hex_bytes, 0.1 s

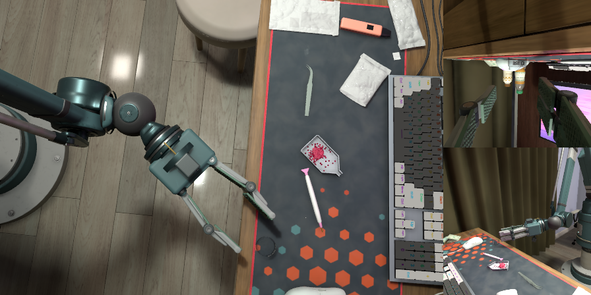R 48 843 14, 71 13 -69, 69 0 72, 75. Camera 914, 0 98 19, 100 0 0

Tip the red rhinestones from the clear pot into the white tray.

7C27FF7718028347FF8AE
